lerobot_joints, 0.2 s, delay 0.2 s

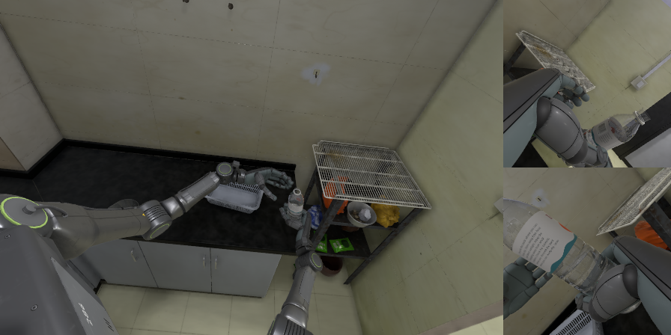R joints 45 -6 29 119 -37 -44, 805 112 245, 9 99 -9, 99 -8 15, 7, tips 18 37 146, 25 63 148, 5 61 147, -14 59 145, -33 106 130. L joints 33 17 65 96 -51 5, 789 147 345, 1 -99 -13, -100 0 -8, 88, tips 18 -2 148, 25 -108 149, 5 -108 149, -15 -109 145, -32 -110 129. Torso joints 887. Camera 199 -145 1038, 58 45 -68, 68 -72 10
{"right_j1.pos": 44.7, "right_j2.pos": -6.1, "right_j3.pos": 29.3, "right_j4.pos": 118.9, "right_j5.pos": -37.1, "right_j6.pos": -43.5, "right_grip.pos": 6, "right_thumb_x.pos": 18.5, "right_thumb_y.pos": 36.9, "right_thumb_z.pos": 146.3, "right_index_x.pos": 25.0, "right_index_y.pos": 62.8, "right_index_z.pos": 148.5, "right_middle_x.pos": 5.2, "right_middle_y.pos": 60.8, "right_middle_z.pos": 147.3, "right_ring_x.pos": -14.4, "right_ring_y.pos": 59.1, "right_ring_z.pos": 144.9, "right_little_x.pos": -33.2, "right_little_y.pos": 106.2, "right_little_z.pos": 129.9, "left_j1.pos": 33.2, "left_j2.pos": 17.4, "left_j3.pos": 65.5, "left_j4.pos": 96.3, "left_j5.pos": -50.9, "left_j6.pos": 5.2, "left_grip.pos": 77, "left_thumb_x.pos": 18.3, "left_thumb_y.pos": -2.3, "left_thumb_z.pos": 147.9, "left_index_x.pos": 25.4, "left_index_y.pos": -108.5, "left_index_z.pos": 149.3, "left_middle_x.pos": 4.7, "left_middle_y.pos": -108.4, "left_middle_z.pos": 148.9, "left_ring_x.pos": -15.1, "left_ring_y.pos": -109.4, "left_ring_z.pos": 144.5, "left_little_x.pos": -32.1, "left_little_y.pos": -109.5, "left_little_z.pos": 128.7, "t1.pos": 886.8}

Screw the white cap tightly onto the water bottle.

{"right_j1.pos": 44.6, "right_j2.pos": -6.1, "right_j3.pos": 29.6, "right_j4.pos": 118.3, "right_j5.pos": -36.9, "right_j6.pos": -43.0, "right_grip.pos": 0, "right_thumb_x.pos": 21.5, "right_thumb_y.pos": 49.7, "right_thumb_z.pos": 143.4, "right_index_x.pos": 24.4, "right_index_y.pos": 54.5, "right_index_z.pos": 145.7, "right_middle_x.pos": 5.2, "right_middle_y.pos": 61.5, "right_middle_z.pos": 147.2, "right_ring_x.pos": -14.4, "right_ring_y.pos": 59.1, "right_ring_z.pos": 144.9, "right_little_x.pos": -33.0, "right_little_y.pos": 106.4, "right_little_z.pos": 130.2, "left_j1.pos": 33.2, "left_j2.pos": 17.4, "left_j3.pos": 65.5, "left_j4.pos": 96.3, "left_j5.pos": -50.9, "left_j6.pos": 5.2, "left_grip.pos": 78, "left_thumb_x.pos": 18.3, "left_thumb_y.pos": -2.4, "left_thumb_z.pos": 147.9, "left_index_x.pos": 25.4, "left_index_y.pos": -108.7, "left_index_z.pos": 149.3, "left_middle_x.pos": 4.8, "left_middle_y.pos": -108.0, "left_middle_z.pos": 148.8, "left_ring_x.pos": -15.0, "left_ring_y.pos": -109.6, "left_ring_z.pos": 144.5, "left_little_x.pos": -32.4, "left_little_y.pos": -111.4, "left_little_z.pos": 128.6, "t1.pos": 887.0}
